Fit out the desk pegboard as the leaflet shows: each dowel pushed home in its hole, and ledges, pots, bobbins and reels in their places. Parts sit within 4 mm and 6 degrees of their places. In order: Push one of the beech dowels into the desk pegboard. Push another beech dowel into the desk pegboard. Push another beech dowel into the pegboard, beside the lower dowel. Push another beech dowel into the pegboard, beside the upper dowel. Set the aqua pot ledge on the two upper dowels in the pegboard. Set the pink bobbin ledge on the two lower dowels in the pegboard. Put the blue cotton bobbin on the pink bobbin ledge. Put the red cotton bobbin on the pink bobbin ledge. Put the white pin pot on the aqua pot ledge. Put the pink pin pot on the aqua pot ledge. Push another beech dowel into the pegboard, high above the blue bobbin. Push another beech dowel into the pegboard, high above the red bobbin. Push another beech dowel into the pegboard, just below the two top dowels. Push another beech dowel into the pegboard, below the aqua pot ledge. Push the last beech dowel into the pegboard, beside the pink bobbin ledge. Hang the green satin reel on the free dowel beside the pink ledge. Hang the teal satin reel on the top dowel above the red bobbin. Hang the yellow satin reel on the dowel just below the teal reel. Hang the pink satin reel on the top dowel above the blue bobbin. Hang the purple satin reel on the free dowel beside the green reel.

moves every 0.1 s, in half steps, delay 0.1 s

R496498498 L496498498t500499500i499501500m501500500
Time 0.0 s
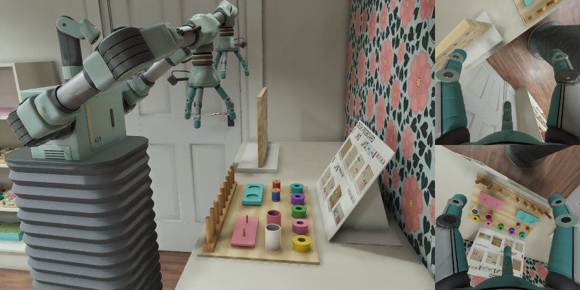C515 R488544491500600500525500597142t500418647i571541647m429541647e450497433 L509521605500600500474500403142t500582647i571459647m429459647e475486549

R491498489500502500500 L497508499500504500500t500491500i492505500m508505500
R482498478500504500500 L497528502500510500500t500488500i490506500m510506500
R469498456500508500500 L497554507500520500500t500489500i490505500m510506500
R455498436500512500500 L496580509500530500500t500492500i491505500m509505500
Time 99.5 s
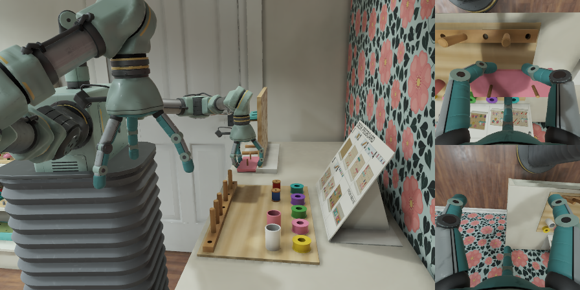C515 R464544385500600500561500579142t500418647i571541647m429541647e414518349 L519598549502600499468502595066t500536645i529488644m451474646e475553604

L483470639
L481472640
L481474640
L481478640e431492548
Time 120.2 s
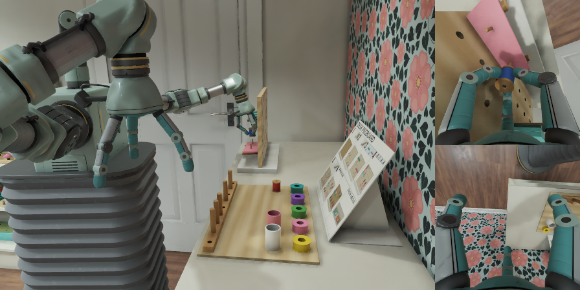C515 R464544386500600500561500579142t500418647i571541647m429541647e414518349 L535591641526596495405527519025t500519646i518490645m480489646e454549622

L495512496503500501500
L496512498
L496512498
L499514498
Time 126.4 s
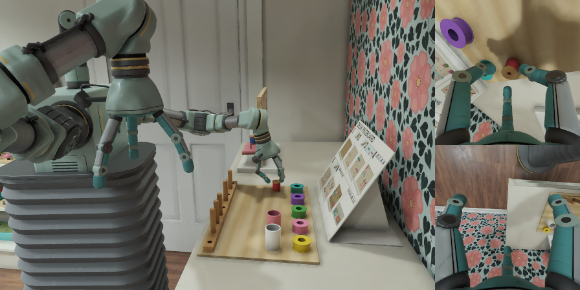C515 R464544385500600500561500579142t500418647i571541647m429541647e414518349 L549616548529596497405529509047t500531646i527484646m472484646e477570594

L497530502
L498518501
L498508501
hold
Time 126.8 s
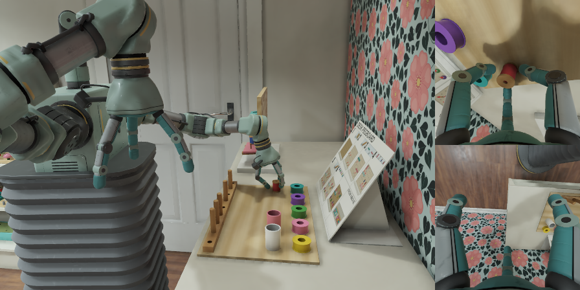C515 R464544385500600500561500579142t500418647i571541647m429541647e414518349 L549622548529596497405529509047t500531646i527484646m472484646e476573593

hold
hold
Lt500497500i497502500m503502500
L498500501t500490500i491505500m509505500
Lt500498500i496502499m504502499
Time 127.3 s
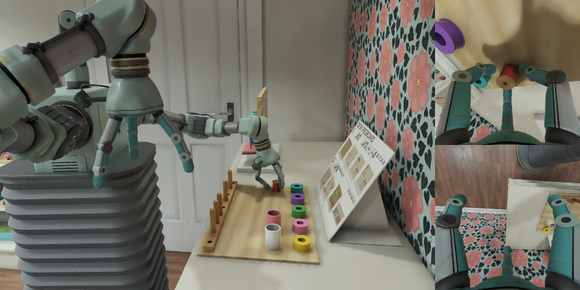C515 R464544385500600500561500579142t500418647i571541647m429541647e414518349 L549622548529596497405530509046t500531646i527484646m473484646e476573593

L498502501t500499500i499501500m501501500
L498502501t500496500i497502500m504502500
Lt500496501i497502501m503502501
L497502502t500496500
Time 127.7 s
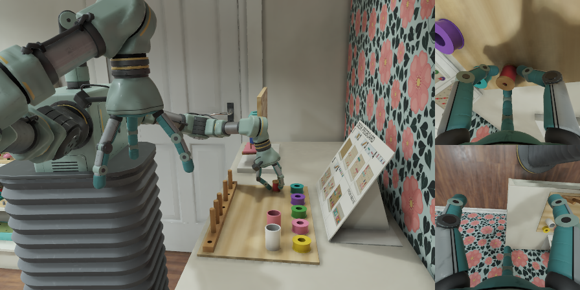C515 R464544385500600500561500579142t500418647i571541647m429541647e414518349 L549623548529596497405530509036t500526646i522487646m477487646e476573593

L497502502t500498499i497502499m503502499
L497502502t500493497i491505496m509505496
Li491505496
L498488501t500494498i491505496m509505496
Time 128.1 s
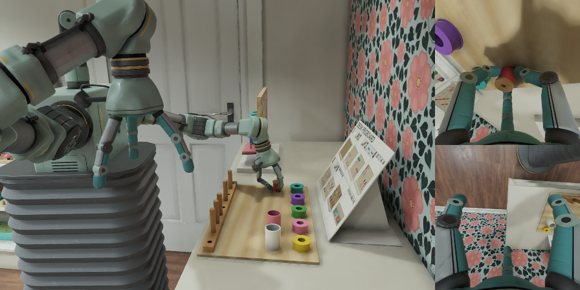C515 R464544385500600500561500579142t500418647i571541647m429541647e414518349 L549623548529596497405530509027t500521646i519489646m481489646e476573593

L497472502t500494498
L493452509i491505496m509505496
L489438521500502500500m510506496
L475432543501504502500
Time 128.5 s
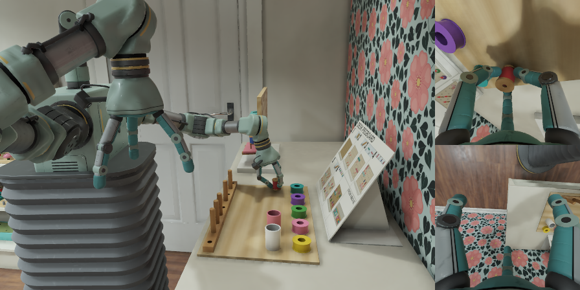C515 R464544385500600500561500579142t500418647i571541647m429541647e414518349 L549620548529596497405530509026t500520646i518490646m481489646e476572594

L460436566501504502500
L445444587501506502500
L432454600e435474581
L427462607498506501500i491503497m509505496
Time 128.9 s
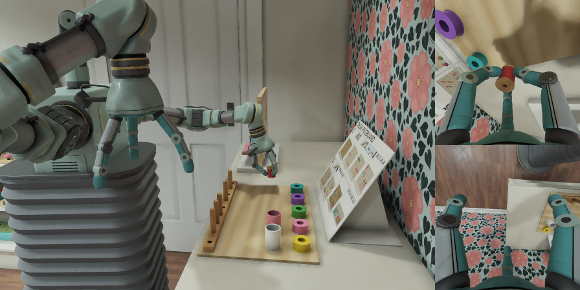C515 R464544385500600500561500579142t500418647i571541647m429541647e414518349 L544610557529596497405529511026t500521646i518490646m481489646e472566602

L426468610499506503500
L431466614
L439466616501504502500
L451460620500504500500
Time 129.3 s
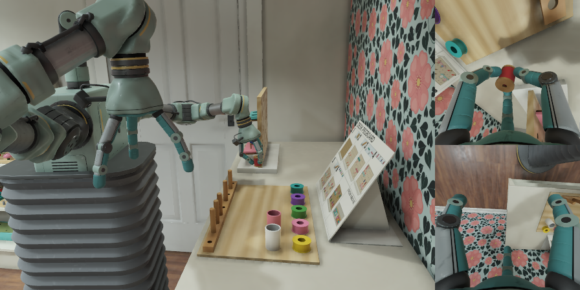C515 R464544386500600500561500579142t500418647i571541647m429541647e414518349 L533605575528596496405528514026t500521646i518490646m481489646e459561617

L466458621499506503500
L484454624
L502454623499504503500
L516456623500504500500t500495498i492502497m508504497
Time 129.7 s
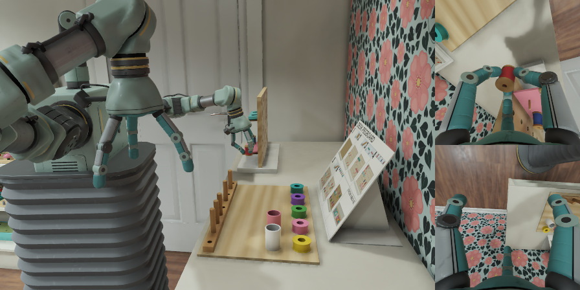C515 R464544386500600500561500579142t500418647i571541647m429541647e414518349 L527598595527596495405528517026t500521646i518490646m481489646e447555625

L523462619
L522470603502504499500
L517482583
L510490552i493503497
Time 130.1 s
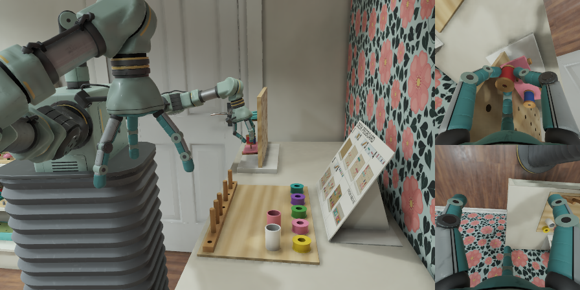C515 R464544386500600500561500579142t500418647i571541647m429541647e414518349 L530592614527596494406527519026t500521646i518490646m481489646e446552627

hold
hold
hold
hold
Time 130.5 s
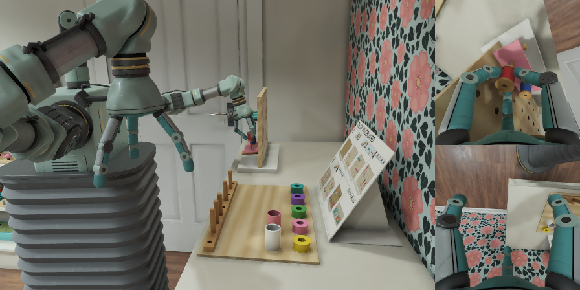C515 R464544386500600500561500579142t500418647i571541647m429541647e414518349 L532591621527596494406527520026t500521646i518490646m481489646e447551626

hold
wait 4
L496500498
L495504499
L496508500501500497500
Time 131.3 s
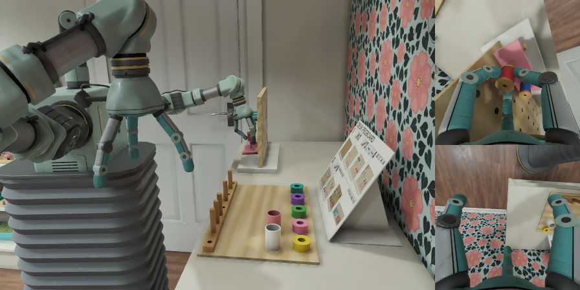C515 R464544386500600500561500579142t500418647i571541647m429541647e414518349 L532592620527596494406527520026t500521646i518490646m481489646e447551626

L496510500
L497510499
L497512499
L497514499
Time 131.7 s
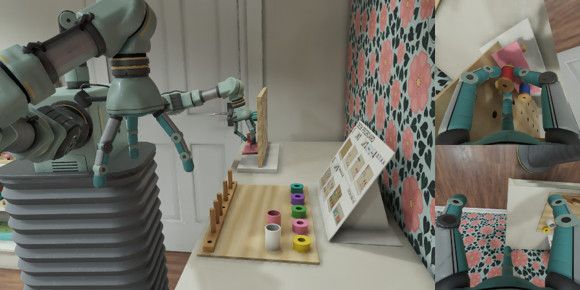C515 R464544386500600500561500579142t500418647i571541647m429541647e414518349 L531594621528596495406528520026t500521646i518490646m481489646e446552626

L497518499
L500522500
L500526500
L499526498t500496498i493502497m508504496
